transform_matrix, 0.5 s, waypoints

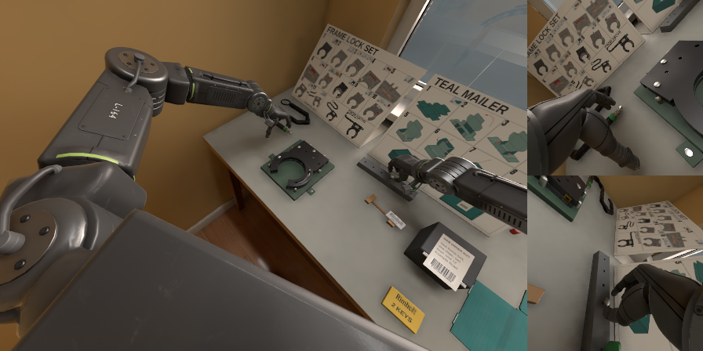R 611 -230 824, 18 -15 -97, 80 59 6, 12, tips 12 22 104, 13 57 106, 6 37 62, -8 33 55, -17 33 50. L 634 195 842, 0 0 -100, -85 53 0, 81, tips 13 11 103, 20 -89 104, 6 -90 105, -9 -33 55, -18 -33 50. Base. Camera 118 28 1367, 49 22 -84, 40 -91 0
right matrix: -0.567 0.804 0.181 0.611 0.791 0.593 -0.150 -0.230 -0.228 0.058 -0.972 0.824; gripper: 0.012; thumb: 0.012 0.022 0.104; index: 0.013 0.057 0.106; middle: 0.006 0.037 0.062; ring: -0.008 0.033 0.055; little: -0.017 0.033 0.050
left matrix: -0.531 -0.847 -0.001 0.634 -0.847 0.531 0.002 0.195 -0.001 0.002 -1.000 0.842; gripper: 0.081; thumb: 0.013 0.011 0.103; index: 0.020 -0.089 0.104; middle: 0.006 -0.090 0.105; ring: -0.009 -0.033 0.055; little: -0.018 -0.033 0.050
base: 0.000 0.000 0.000

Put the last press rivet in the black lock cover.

right matrix: -0.567 0.804 0.181 0.611 0.794 0.591 -0.141 -0.228 -0.220 0.064 -0.973 0.817; gripper: 0.011; thumb: 0.012 0.023 0.105; index: 0.013 0.054 0.106; little: -0.018 0.033 0.049
left matrix: -0.531 -0.847 0.000 0.634 -0.847 0.531 0.002 0.195 -0.001 0.001 -1.000 0.842; thumb: 0.012 0.011 0.103
